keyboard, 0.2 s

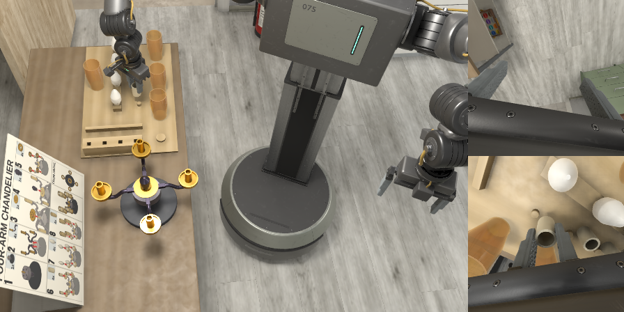R -256 1285 1069, 0 100 0, -80 0 61, 27. L 448 924 480, 0 100 0, 94 0 -34, 110. Base. Camera 1369, 5 85 53, 100 -6 0

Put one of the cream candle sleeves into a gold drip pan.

R> x6
